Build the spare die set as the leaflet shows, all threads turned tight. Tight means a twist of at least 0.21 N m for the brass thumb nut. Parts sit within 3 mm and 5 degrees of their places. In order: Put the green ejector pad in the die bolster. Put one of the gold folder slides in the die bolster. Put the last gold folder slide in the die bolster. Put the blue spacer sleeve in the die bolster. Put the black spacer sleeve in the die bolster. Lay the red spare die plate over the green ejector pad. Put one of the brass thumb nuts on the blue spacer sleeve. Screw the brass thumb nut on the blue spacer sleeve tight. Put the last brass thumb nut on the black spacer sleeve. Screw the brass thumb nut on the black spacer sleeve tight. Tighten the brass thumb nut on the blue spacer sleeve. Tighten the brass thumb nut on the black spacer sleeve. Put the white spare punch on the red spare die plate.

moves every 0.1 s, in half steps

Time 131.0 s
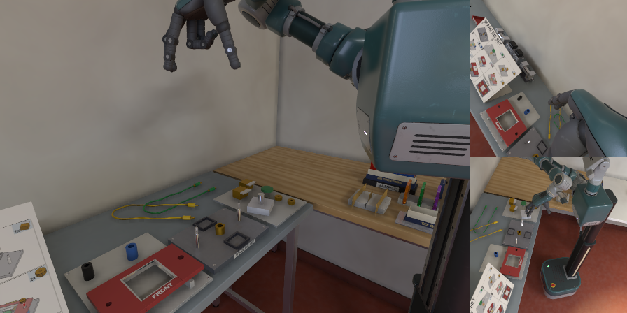C517 R488496366500600500404500529096t515488623i523606624m506606625r490540573l478538566e519457441

Rl500501491
Rr500500495l500500496
R503500496r500500498l500501497
R504504495496500497500
R509508491492500493500
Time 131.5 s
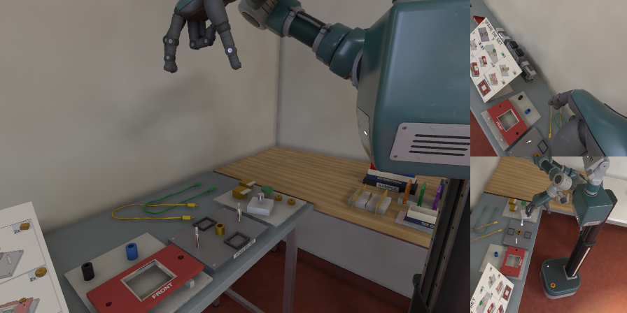C517 R488497365501600498404502529096t515488623i523606624m506606625r490540566l478539560e519457441

R512512489488498491500
R515514485483498486500
R519518480479500482500
R524518477474500478500
R528518475470500475500
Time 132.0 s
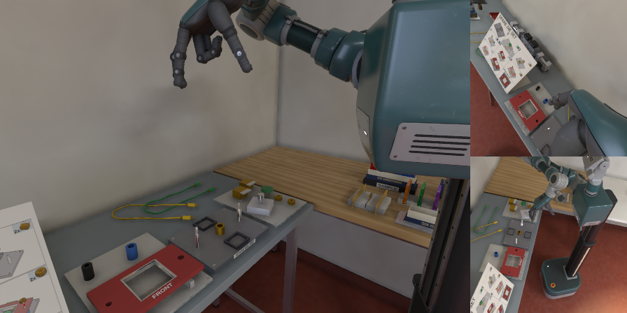C517 R493501361516597481406521526096t515488623i523606624m506606625r490540566l478539560e517463444

R531516474466500471500
R536514471461502467500
R540510469457502464500
R542504469454504459500
R543494471452506456500
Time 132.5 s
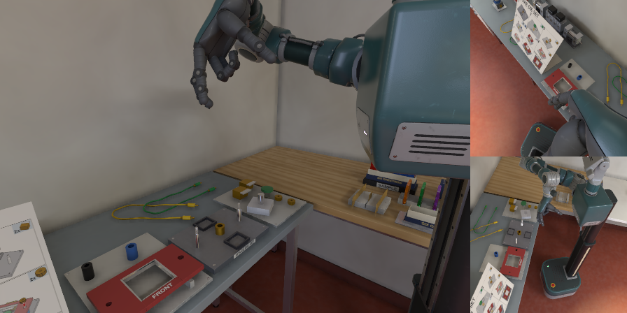C517 R503502353542575449418556515096t515488623i523606624m506606625r490540566l478539560e516478451

R544484473448508451500
R542474477446510448500
R537464484444512444500e518592531
R530452492444514440500
R522444502442516436500
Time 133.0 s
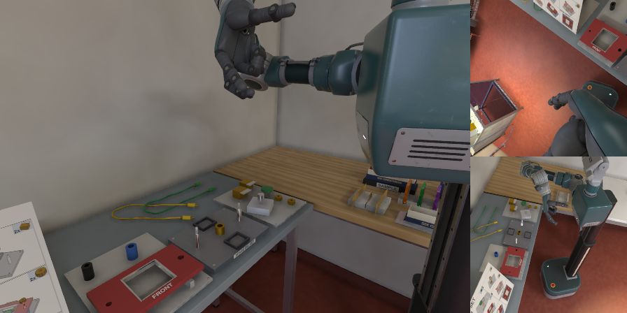C517 R513491349558517420454588486096t515488623i523606624m506606625r490540566l478539560e519498459

R511436512441518432500e539596529
R500436525441518427500e546602525
R487434539442518425500e555598524
R474438556443520422500e563594522
R461442570444520419500
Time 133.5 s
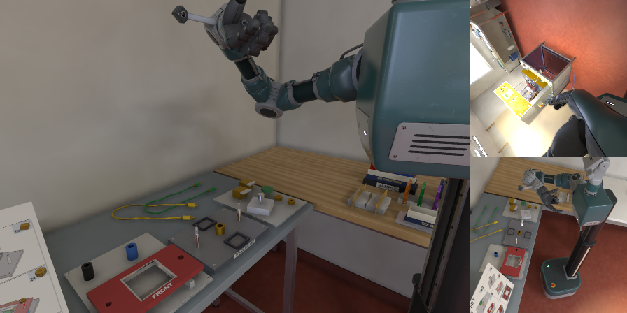C517 R509471359530445422507583445096t515488623i523606624m506606625r490540566l478539560e531521466

R450452583443520418500
R440466593443518415500
R432482604443518415500
R427502612445516414500
R426520617445516414500
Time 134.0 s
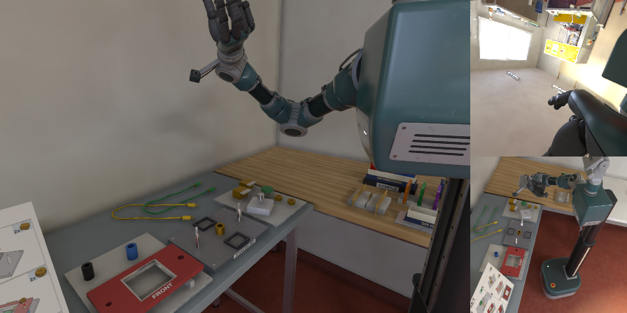C517 R489465387465417457539528413096t515488623i523606624m506606625r490540566l478539560e552538470

R428540621445514414500
R432558620445514414500
R439576616447512413500
R449592611448512415500e600506506
R461604602449512416500e595496506
